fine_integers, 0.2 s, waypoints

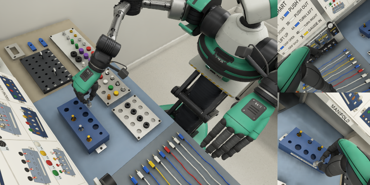R 630 -210 118, -1 0 -100, 100 1 -1, 0, tips 16 36 124, 16 57 125, 6 44 66, -10 41 58, -22 41 53. L 475 181 296, 0 0 -100, -100 0 0, 96, tips 15 12 123, 21 -106 124, 4 -106 125, -13 -107 122, -28 -104 102. Base. Camera 814 157 727, -47 -37 -80, -74 66 13
63037,-20963,11753,-22087,-22254,143,0,1560,3640,12391,1614,5743,12518,633,4426,6556,-982,4138,5847,-2154,4053,5322,47506,18118,29614,-22219,22194,24,9600,1505,1198,12309,2110,-10567,12423,398,-10620,12530,-1255,-10690,12154,-2814,-10437,10222,0,0,0

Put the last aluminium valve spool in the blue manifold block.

67570,-23943,11669,-22150,-22293,50,0,1587,4197,12230,1652,5284,12362,622,4414,6625,-989,4105,5842,-2091,3987,5384,47498,18136,29631,-22225,22197,25,9600,1504,1197,12309,2111,-10564,12424,398,-10617,12531,-1255,-10692,12153,-2814,-10435,10223,-12,-2,-1
